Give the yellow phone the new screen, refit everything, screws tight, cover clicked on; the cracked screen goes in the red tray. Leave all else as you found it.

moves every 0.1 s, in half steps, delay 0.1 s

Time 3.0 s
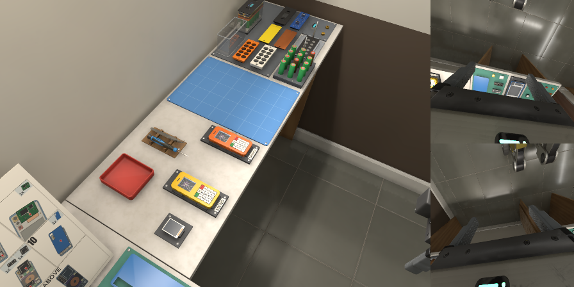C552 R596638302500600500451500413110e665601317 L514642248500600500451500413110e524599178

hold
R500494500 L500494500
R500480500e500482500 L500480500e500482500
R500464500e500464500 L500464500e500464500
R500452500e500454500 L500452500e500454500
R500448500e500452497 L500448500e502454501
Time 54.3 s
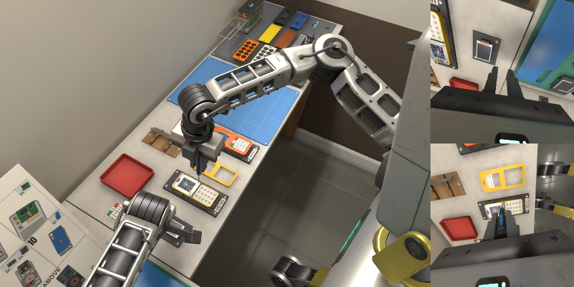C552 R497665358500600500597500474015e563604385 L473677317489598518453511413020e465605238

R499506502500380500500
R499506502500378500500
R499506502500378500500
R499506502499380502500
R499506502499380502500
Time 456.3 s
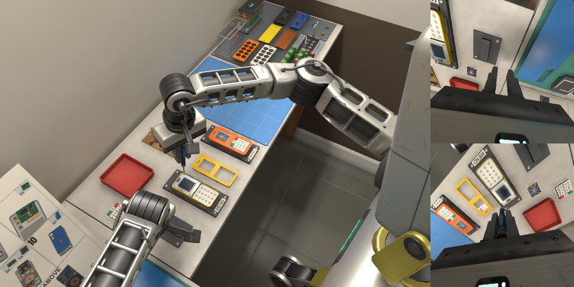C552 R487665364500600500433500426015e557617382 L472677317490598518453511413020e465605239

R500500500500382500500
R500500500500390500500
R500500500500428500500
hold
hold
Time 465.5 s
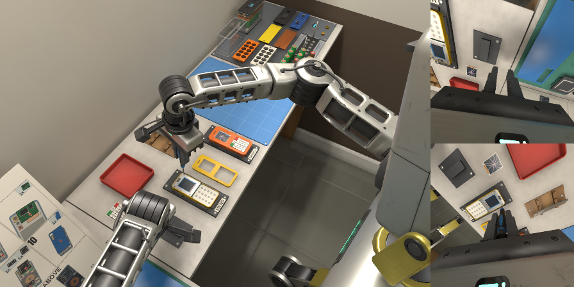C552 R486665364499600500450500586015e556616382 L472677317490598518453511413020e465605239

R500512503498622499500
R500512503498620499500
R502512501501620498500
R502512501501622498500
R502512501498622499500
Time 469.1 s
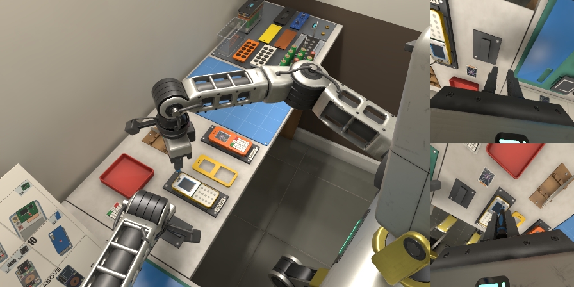C552 R484664359500600500447500585015e553616378 L472677317490598518453511413020e465605239

R498500493500380500500
R498500493500380500500
R498500493500380500500
R498500493500380500500
R498500493500380500500
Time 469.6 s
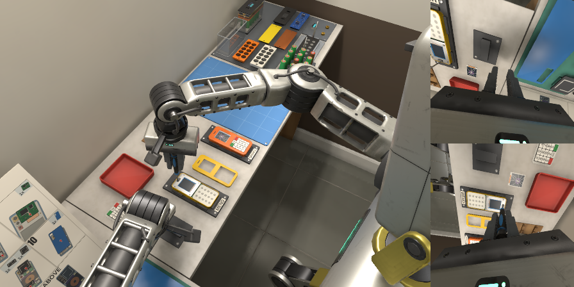C552 R483664357500600500400500490015e552617377 L472677317490598518453511413020e465605239

R498502493500380500500
R497502495500380500500
R498500496500380500500
R498500496500380500500
R497500495500388500500
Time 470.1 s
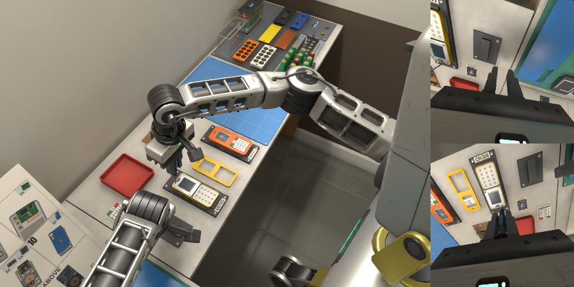C552 R482664355500600500464500407015e551617376 L472677317490598518453511413020e465605239

R497500498500430500500
R500500500500474500500
hold
R500500500
hold
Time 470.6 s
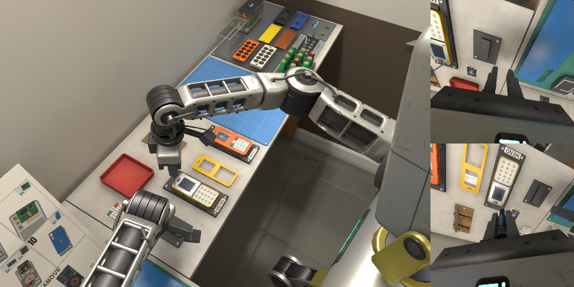C552 R482664355500600500505500400015e551618375 L472677317490598518453511413020e465605239

R500502500
R502506501
R502508501
R500508500500508500500
R500506500500548500500
R498506499500592500500
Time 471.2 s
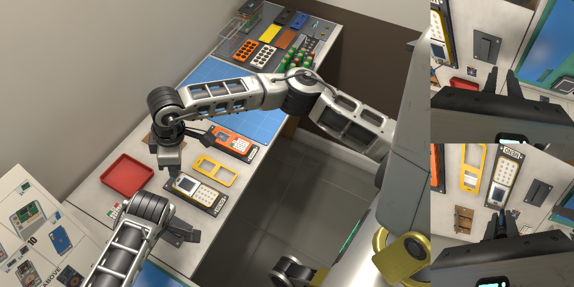C552 R482665355500600500482500402015e551618376 L472677317490598518453511413020e465605239

R498506499500614500500
R498506499500620500500
R498506499500620500500
R497506500500620500500
R497506500500622500500
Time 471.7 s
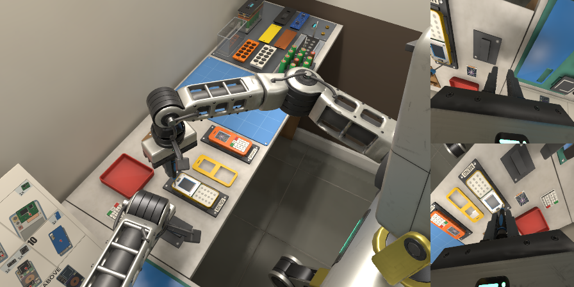C552 R482665354500600499409500459015e551618375 L472677317490598518453511413020e465605239

R497506500501622498500
R496506502501620498500
R498506503500620500500
R498506503500620500500
R498506503500622500500
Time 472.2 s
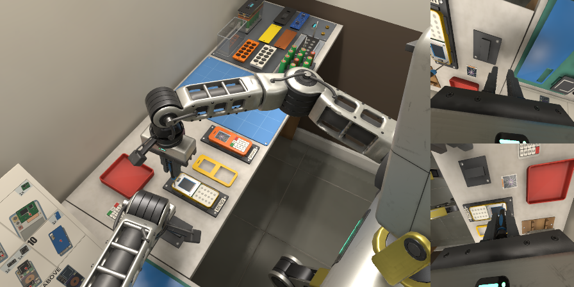C552 R481665354500600499422501563015e550617375 L472677317490598518453511413020e465605239

R498506503503622500500
R499506504503620500500
R501506506501620498500
R499506507500620500500
R501506506501622498500
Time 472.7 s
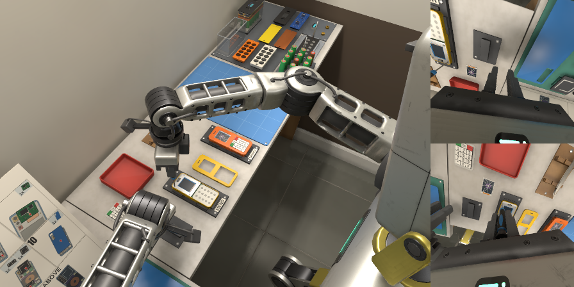C552 R481665355499600499520501598015e550616375 L472677317490598518453511413020e465605239

R501506506501622498500
R502506504501620498500
R503506502501620498500e500492500
R503506502501620498500
R503506502501622498500
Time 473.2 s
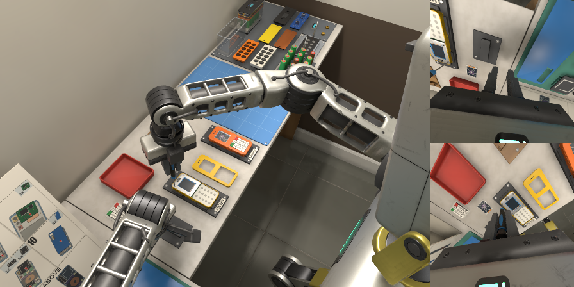C552 R481665355499600500596501527015e551615375 L472677317490598518453511413020e465605239

R503506502501622498500
R504506501501620498500
R504506501501620498500
R504506501500612497500
R504506501500572497500
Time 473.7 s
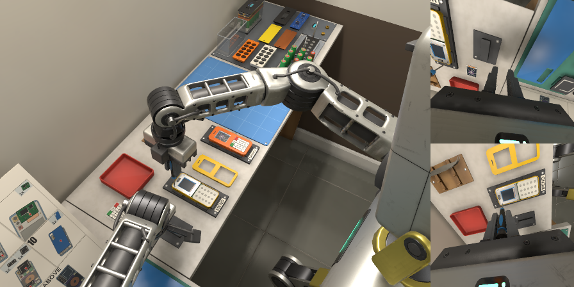C552 R482665355500600500564500423015e551613375 L472677317490598518453511413020e465605239

R502506501500528497500
hold
hold
R503500500
R503496500500492500500
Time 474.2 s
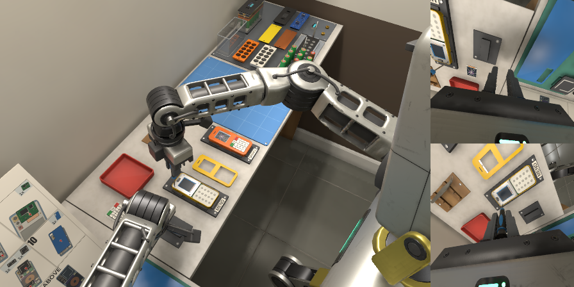C552 R482665355501600500561500420015e551613375 L472677317490598518453511413020e465605239

R499494502500452500500
R498496503500408500500
R497500500500386500500
R497500500500382500500
R497500500500382500500
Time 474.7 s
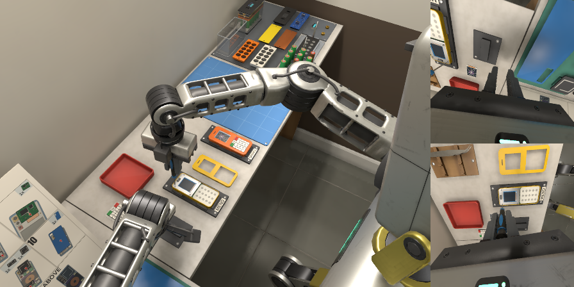C552 R482664356501600500600500496015e551614375 L472677317490598518453511413020e465605239

R497500500502382501500
R498500499502380501500
R498498499500380500500
R498500499498380499500
R498500499500382500500
